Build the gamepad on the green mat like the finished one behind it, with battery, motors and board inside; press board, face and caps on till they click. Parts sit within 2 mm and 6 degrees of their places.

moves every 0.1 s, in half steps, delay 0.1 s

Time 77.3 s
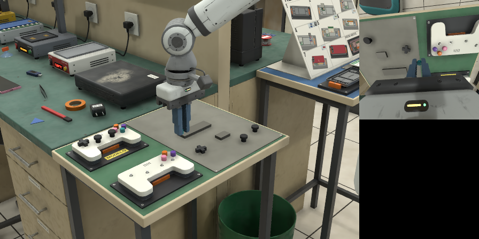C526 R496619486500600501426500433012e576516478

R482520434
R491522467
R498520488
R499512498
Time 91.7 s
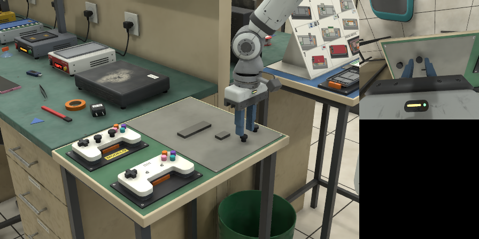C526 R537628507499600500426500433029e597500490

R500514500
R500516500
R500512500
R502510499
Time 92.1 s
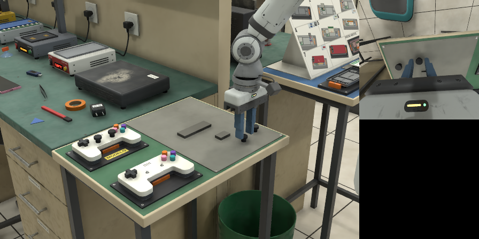C526 R537631507499600500426500433029e595501490

R500506500
hold
R500500500
R500500500500498500481
hold
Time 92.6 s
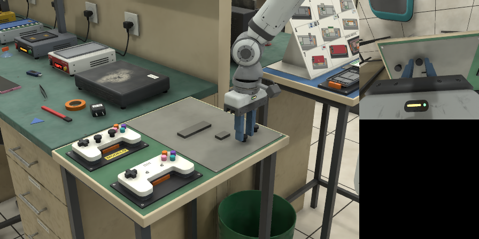C526 R537632507499600500426500433029e594502490

R500500500500500500500
hold
hold
hold
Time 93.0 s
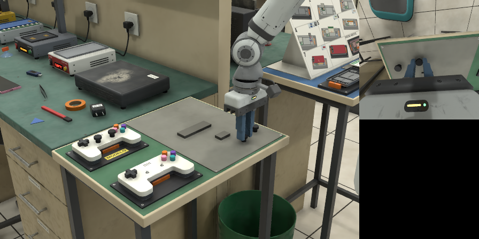C526 R537632507499600500426500433018e594502490

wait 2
R494480496
R485460488
R460438469
R433432451
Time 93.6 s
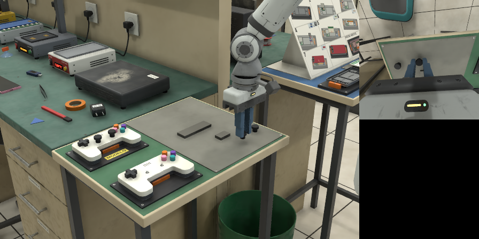C526 R535626505499600500426500433018e597500488

R408448432
R394476421
R388494417
R388500417
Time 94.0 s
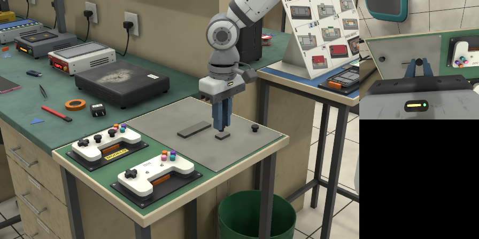C526 R515617491500600500426500433018e588505481

R390500416
R393502420
R410512433
R433520451
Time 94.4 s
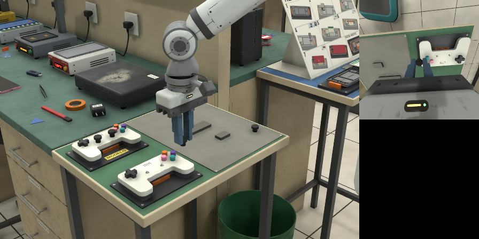C526 R493617474500600500426500433018e574518473

R462524475
R484522490
R497514499
R502506499
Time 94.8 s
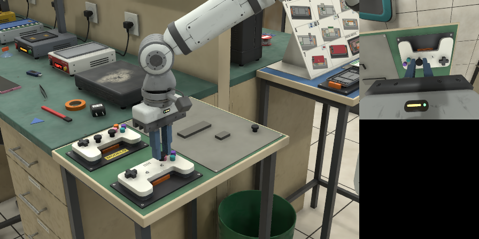C526 R486622469500600500426500433018e570523472

hold
hold
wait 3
R501502502
R501506502
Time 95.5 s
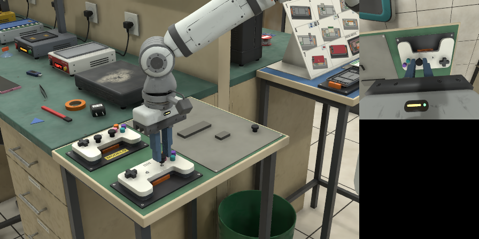C526 R486623469499600500426499433018e570523472

R500508500
R500508500
R500506500
R500506500
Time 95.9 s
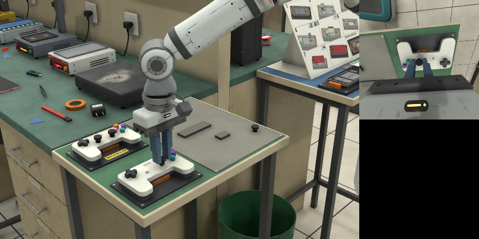C526 R486624469499600500426499433018e569524472

R500504500
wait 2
R500508500
R500514500
R500518500
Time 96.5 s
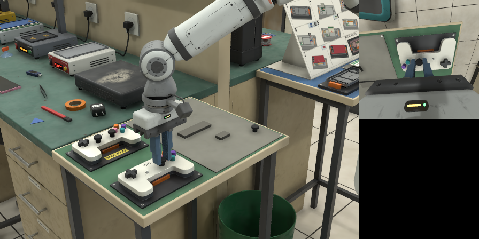C526 R486625469499600500426499433018e569524472

R500522500
hold
hold
R501510502
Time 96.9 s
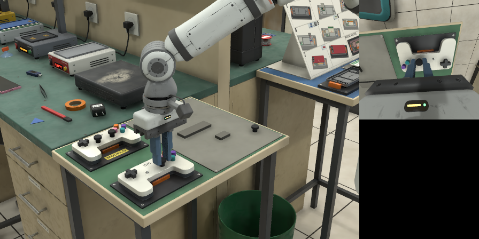C526 R486625469499600500426499433018e569524472

R501502502
R501498502
R501496502
hold
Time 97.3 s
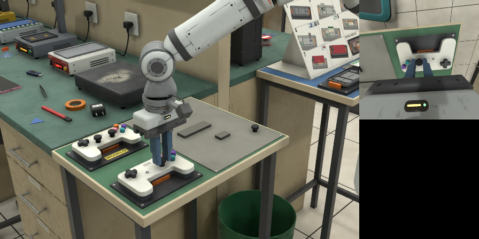C526 R486625469499600499426499433018e569524472

hold
R501496502502500499510
R501496502502500499506
hold
R500498500
hold
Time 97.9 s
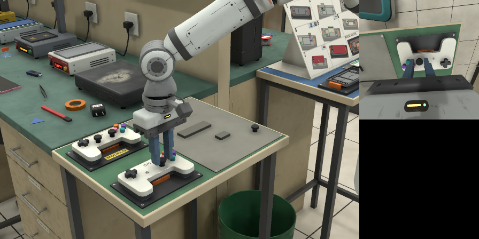C526 R486624469499600500426500433024e569524472

hold
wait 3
R503486501
R509472508500500500506
R527466523
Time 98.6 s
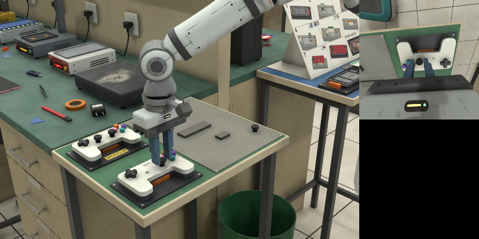C526 R486623469500600500426500433024e570522472

R547474541
R571486561
R586496575
R594498580
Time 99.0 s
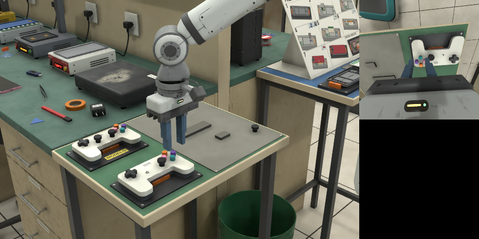C526 R498618479499600500426500433030e580512477

R595498582
R595500582
R595500582
R594500580
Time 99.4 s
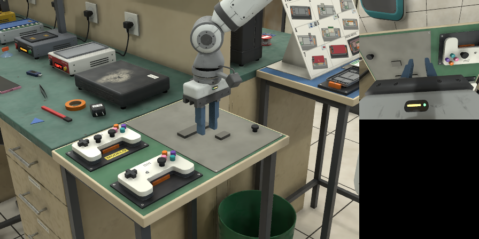C526 R520618498499600500426499433030e592502485

R594502580
R594510579
R588520576
R571532561
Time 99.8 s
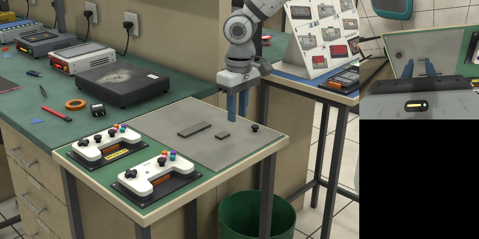C526 R539621515499600500426499433030e602497492

R547540541
R523536520
R509524508
R501512502500500500500
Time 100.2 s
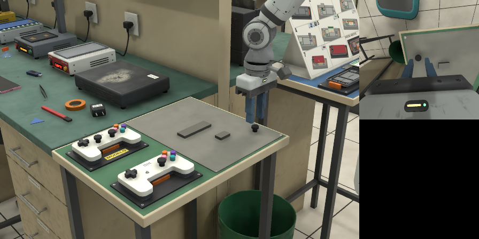C526 R546628520499600500426500433030e601498496

hold
hold
hold
hold
R500506500
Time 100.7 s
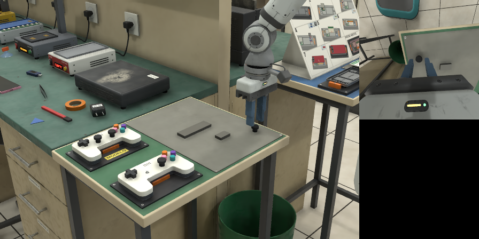C526 R545628521499600500426500433030e601499496

R500512500
R502516499
R500514500
R500510500
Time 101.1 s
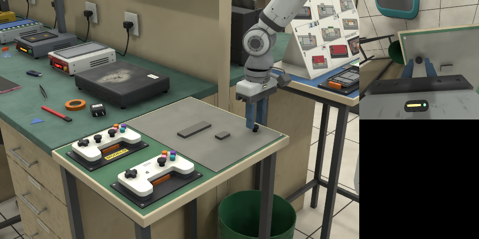C526 R546631521499600500426500433030e599500497

hold
hold
R502500499500500500480
hold
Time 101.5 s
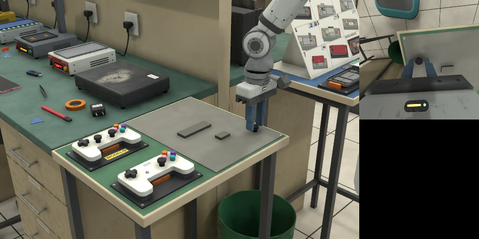C526 R546632521499600500426500433028e599500497

R500500500
hold
hold
hold
R496482495
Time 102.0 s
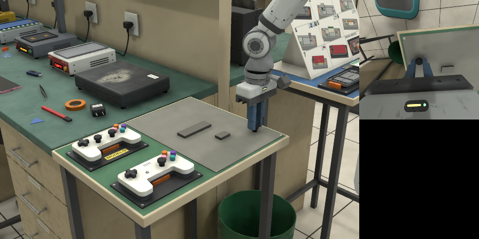C526 R546632521499600500426500433018e599500497

R487460487
R462436468
R439426449
R415442429
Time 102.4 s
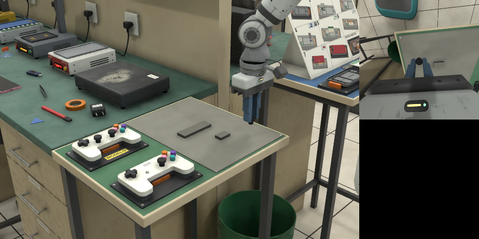C526 R538620514499600500426500433018e602497492

R403468416
R397490412
R397498412
R397500412
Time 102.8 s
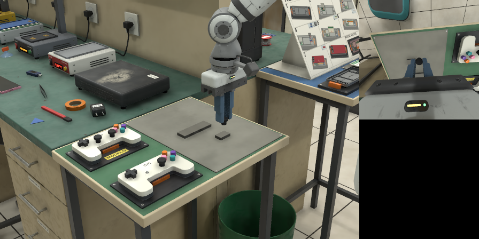C526 R515616494500600500426500433018e592502484

R397500412
R397502412
R397502412
R397502412
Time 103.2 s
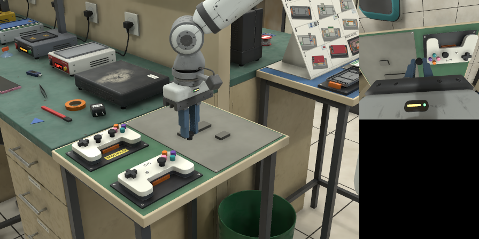C526 R496616478500600500426500433018e578513476

R403504416
R420516432
R441528450
R468530475
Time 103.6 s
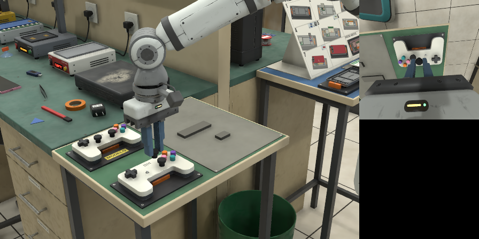C526 R479619463500600500426500433018e566528469

R487524492
R498514501
hold
hold
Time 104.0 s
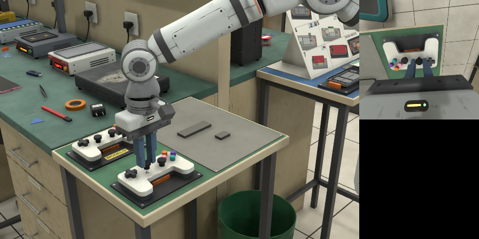C526 R478622462499600500426499433018e565531468

R500500500
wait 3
R502502499
R502504499
R500506500
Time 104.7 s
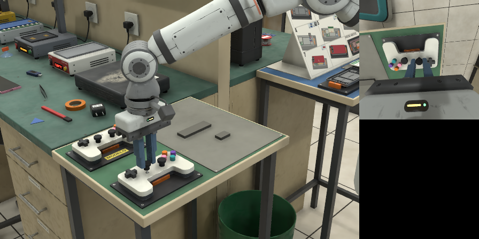C526 R478623462499600500426499433018e565531468

R500508500
R500508500
R500506500
R500504500
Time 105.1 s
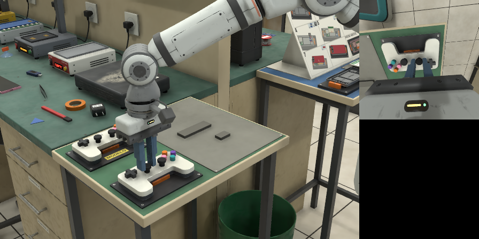C526 R478624462499600500426500433018e564532468

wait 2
R500508500
R500514500
R500518500
R500520500
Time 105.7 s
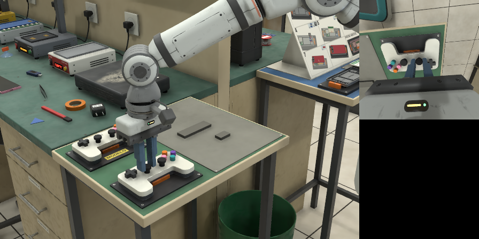C526 R478624462499600500426499433018e564532468

R500522500
R500520500
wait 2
R500510500
R500500500
R500498500
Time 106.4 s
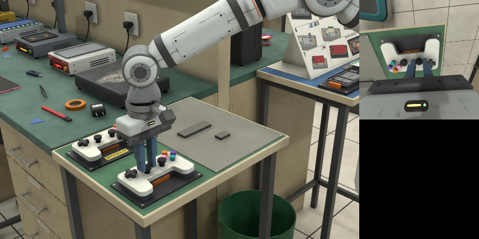C526 R478625462499600500426499433018e564532468

R500496500
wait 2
R500496500500500500510
R500496500500500500506
hold
